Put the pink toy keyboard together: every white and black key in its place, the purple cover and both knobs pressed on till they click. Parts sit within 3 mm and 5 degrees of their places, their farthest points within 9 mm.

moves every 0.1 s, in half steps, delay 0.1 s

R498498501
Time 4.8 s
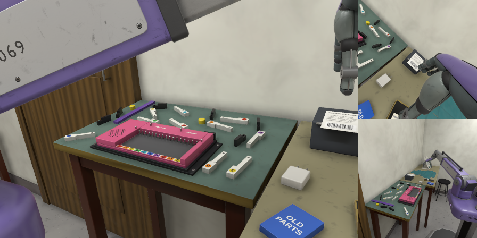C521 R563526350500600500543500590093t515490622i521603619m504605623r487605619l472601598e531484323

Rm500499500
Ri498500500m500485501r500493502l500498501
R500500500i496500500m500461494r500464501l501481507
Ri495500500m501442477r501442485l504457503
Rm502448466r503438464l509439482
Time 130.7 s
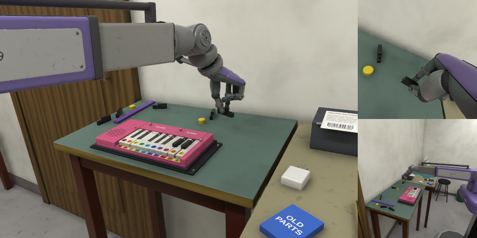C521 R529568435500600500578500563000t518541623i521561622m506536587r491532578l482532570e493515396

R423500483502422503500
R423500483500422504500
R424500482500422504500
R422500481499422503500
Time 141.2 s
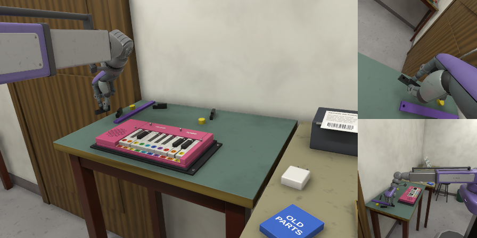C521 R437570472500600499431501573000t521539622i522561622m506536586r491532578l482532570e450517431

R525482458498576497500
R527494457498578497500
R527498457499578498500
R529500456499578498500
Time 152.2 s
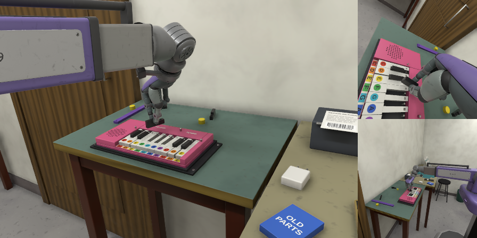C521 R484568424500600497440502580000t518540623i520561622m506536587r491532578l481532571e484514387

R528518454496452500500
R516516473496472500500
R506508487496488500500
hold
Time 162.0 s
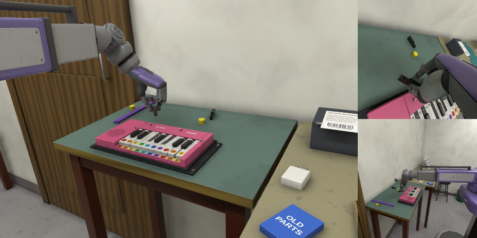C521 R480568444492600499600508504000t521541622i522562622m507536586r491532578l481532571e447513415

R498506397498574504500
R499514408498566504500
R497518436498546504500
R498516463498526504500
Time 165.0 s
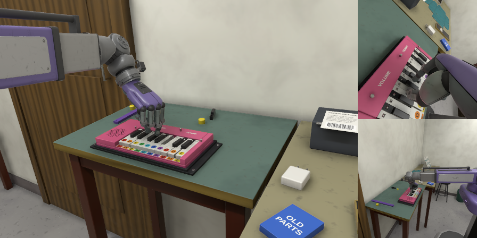C521 R480574418490600498581507442003t521532623i521563622m507536586r491532578l481532571e450518409

Ri500501500
Rt500501500
Ri500501500
Ri500499500
R504494502
R510486508500498500500
R526476526501494497500i500501500
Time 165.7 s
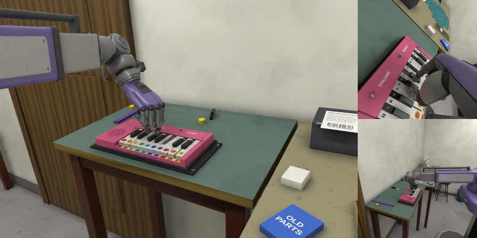C521 R480573419490600498581507442001t520533623i521563622m507536586r491532578l481532571e451518409

R548468550501490497500
R569472575502486496500
R580484589502482496500i500499500
R588494593501480494500
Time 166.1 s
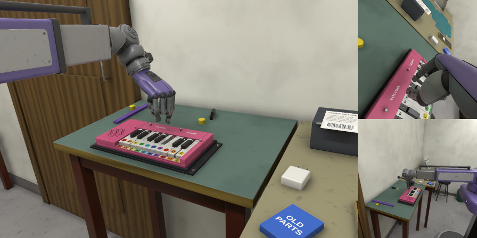C521 R489568428492600498585506447002t520533623i521563622m506536586r491532578l481532571e457514418

R592498596503480493500
R591502599505480492500i500501500
R591506599505480492500
R586516590504482495500
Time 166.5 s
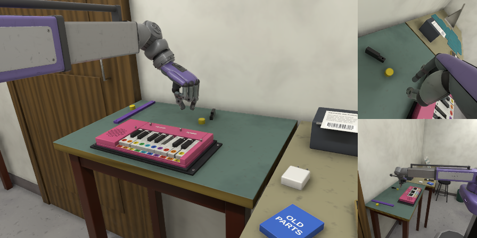C521 R507568448496600498591503459001t520533623i521562622m506536586r491532578l481532571e471515435

R579530583504484495500i500499500
R561534566504486495500
R537526540
R518514517503496498500i500501500
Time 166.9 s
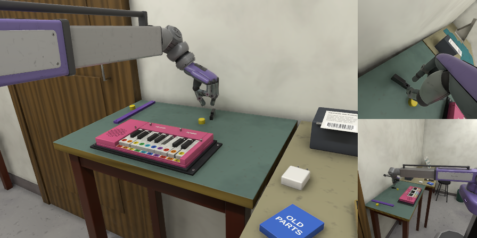C521 R523573466499600499595501470001t520533623i521563622m506536586r491532578l481532571e484520449

hold
hold
Ri500499500
hold
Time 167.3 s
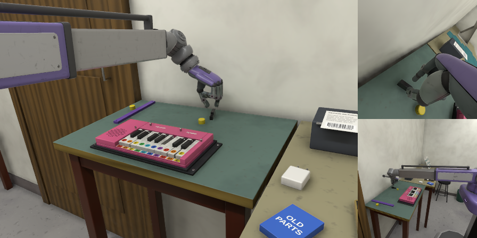C521 R525575468500600500596500472002t520533623i521563622m506536586r491532578l481532571e486522450

R499500498t495497499i496506500
R500514500i494505500
R501526502499500498500
R501530502i497502501
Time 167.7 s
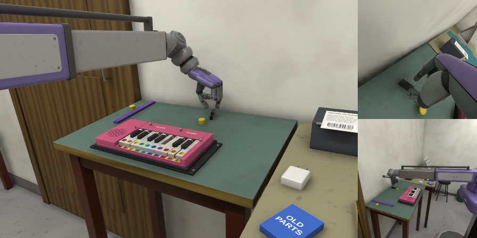C521 R525577468500600500596500472006t516531622i517567622m507536586r491532578l481532571e485523450

R500524500
Ri500499500
R501502497t499501500
Rt500506499i501494499m500500499r500499498l501500499
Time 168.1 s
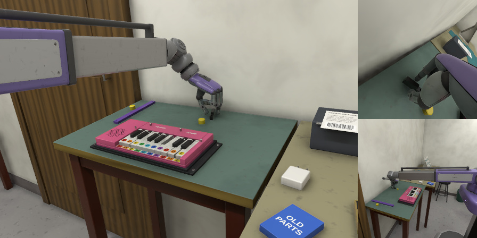C521 R525581469500600500596499472007t515530622i515568623m507536586r491532578l481532571e485528451

Rt500500501i500501500m500501500r500500499l501500500
Rt500499500i500499500
Rt503507500i502496499m500500501
Rt503507500i502493499
Ri502493499
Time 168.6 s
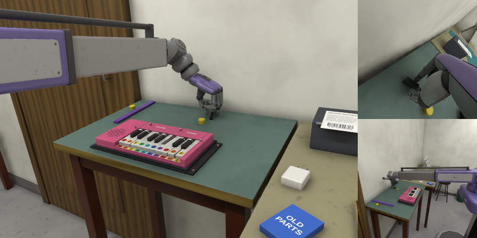C521 R525581469500600500596500472004t515532622i516565622m507537586r491532578l482532570e485528451

Rt501505500i502493499
Rt502508498i502493498
Rt502512497
Rt502513496
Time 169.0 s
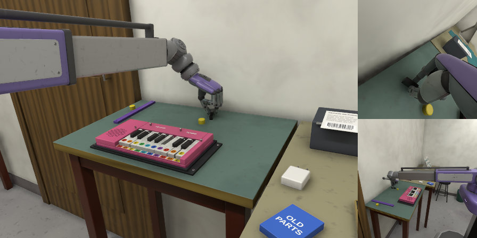C521 R525581469500600500596500472000t518538623i518560622m507536587r491532578l482532570e485528451

Rt501513496
Rt501511496
Rt501509496
hold
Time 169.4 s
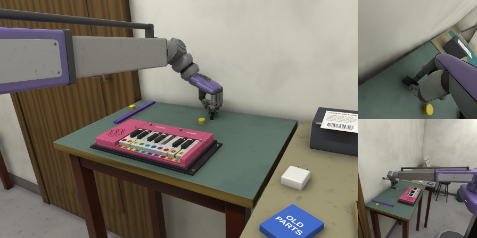C521 R525581469500600500596500472000t519541622i519562622m507536587r491532578l482532570e485528451

hold
R499488498
R498476497500498500500
R496452490500490500500
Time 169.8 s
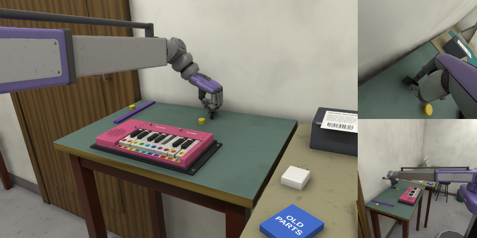C521 R525580469500600500596500472000t519541622i519562622m507536587r491532578l482532570e485527451

R491436482500478500500
R484440467501458502500
R477456456501438502500
R473478446501426502500
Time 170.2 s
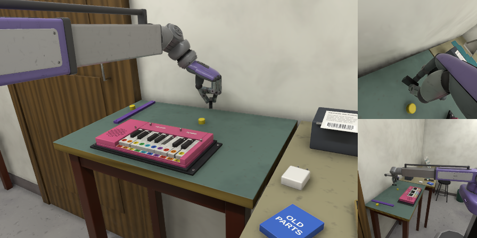C521 R523569464500600500600500493000t519541622i519562622m507536587r491532578l482532570e483518443

R470490446503424501500
R471498443503420501500
R470498446501422502500
R472498444501422502500
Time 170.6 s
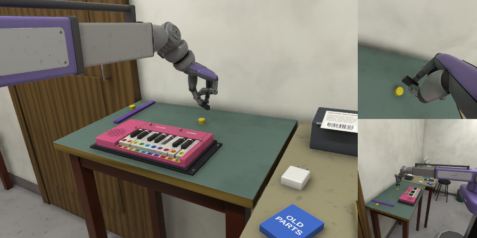C521 R517568454499600500589500546000t519541622i519562622m507536587r491532578l482532570e480515419

R471498443501420502500
R471500443501420502500
R472500444501420502500
R470500446499420503500
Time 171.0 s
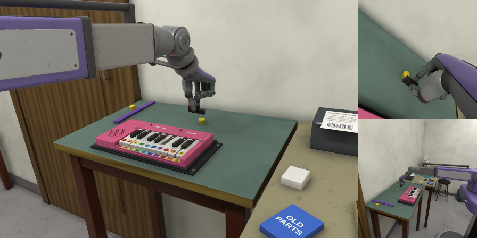C521 R511568443499600500552501586000t519541622i519562622m507536587r491532578l482532570e483515399

R470500446499420503500
R470500446499420503500
R470500446499420503500
R469498444498418504500
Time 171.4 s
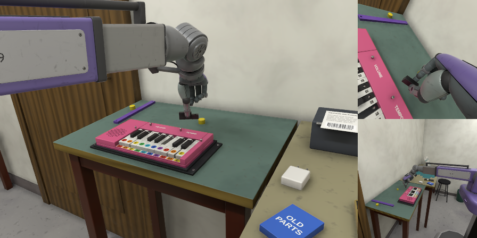C521 R505568432500600499499501600000t519541622i519562622m507536587r491532578l482532570e490515388

R469498444498418504500
R472500444498420504500
R470502446498420504500
R472508449497426502500
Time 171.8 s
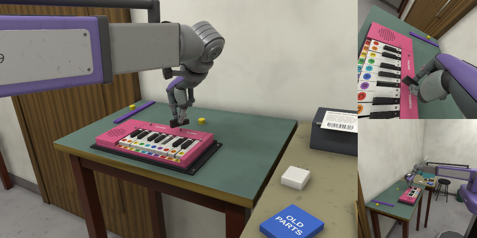C521 R499568421501600499446502584000t519541622i519562622m507536587r491532578l482532570e497515383

R475514457497436502500
R482516469495454503500
R491514482497474502500
R496508490497488502500
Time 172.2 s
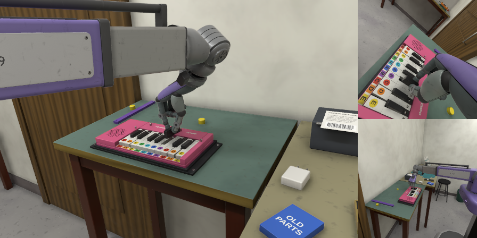C521 R495570413501600498418502557000t519541622i519562622m507536587r491532578l482532570e500517384

R498502497
hold
hold
hold
hold
